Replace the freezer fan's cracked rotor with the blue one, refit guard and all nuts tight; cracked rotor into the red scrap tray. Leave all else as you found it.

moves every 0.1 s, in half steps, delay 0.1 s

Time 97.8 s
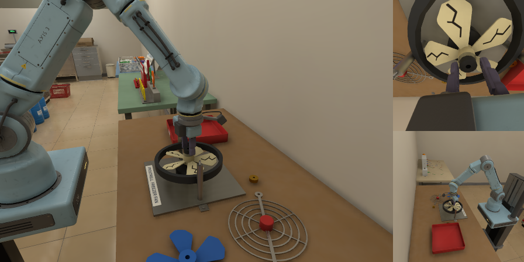C523 R497582396500600500461500592036e440473407

R497500503500506500500
R500500503500494500500
R501500501500478500500
R506500503500450500500
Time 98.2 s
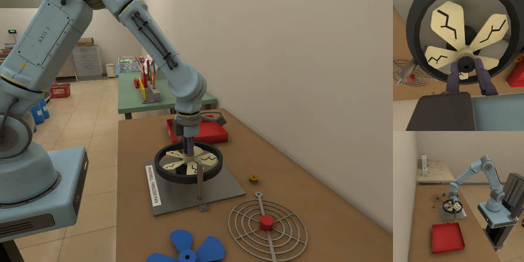C523 R496582397500600500459500591027e440473407

R507500504500422500500
R508500509500400500500
R507500510499388499500e508496459
R504500513499384499500
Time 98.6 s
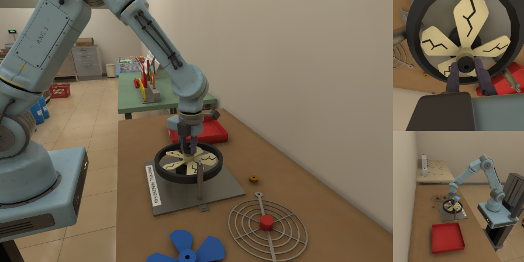C523 R498582398500600500415500552027e441472403

R502500514499382499500
R500500514500384497500
R495500513500384497500
R494500511500382497500
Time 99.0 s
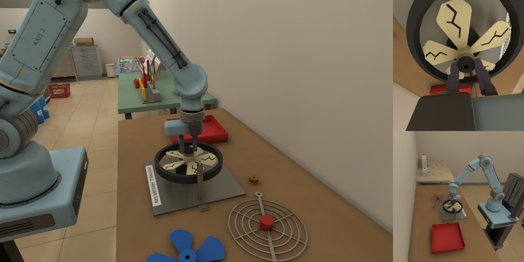C523 R498582401499600500410499455027e443471393

R491500511501382499500
R488500508501382499500
R488500505501382499500
R487500501501384499500e503498456
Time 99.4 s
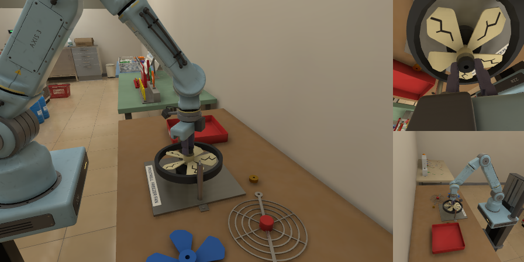C523 R496582403499600499468499405027e444471388

R487500498501384499500e503498453
R487500495501382499500e502500455
R489500494501382499500
R490500493501384499500
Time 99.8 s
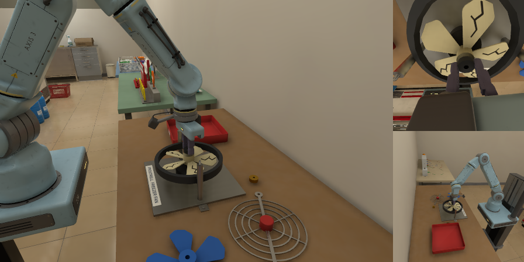C523 R493582403500600499554500416027e444471379

R493500490501384499500
R495500488501384499500
R498500489501388499500
R500500489500392500500
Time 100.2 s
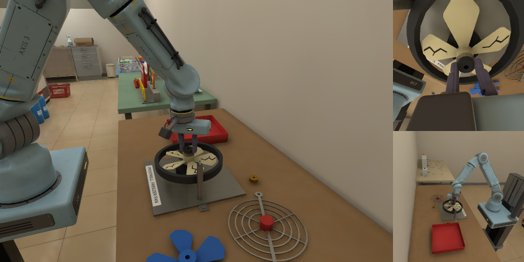C523 R492582400500600499600500498027e445472368

R502500487500392500500
R506500489501394501500
R507500490501394501500
R507500493500402500500e510520458
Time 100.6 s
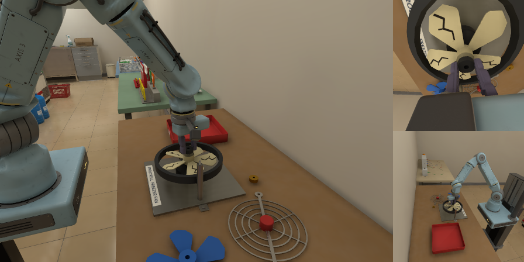C523 R493582398500600500571500571027e447476359

R507500493500416500510
R504500496500448500500
hold
hold
